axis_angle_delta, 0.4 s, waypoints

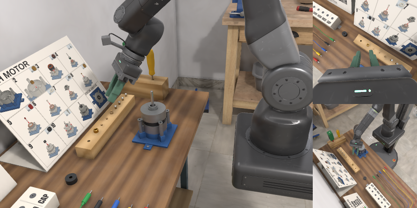R 538 5 166, 48 34 -81, 58 -82 0, 26. Camera 178 674 579, 27 -81 -52, -96 -27 -7

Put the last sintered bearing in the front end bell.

position: 6.3 2.6 -7.4; rotation: 0.20 -0.21 0.96 4.0
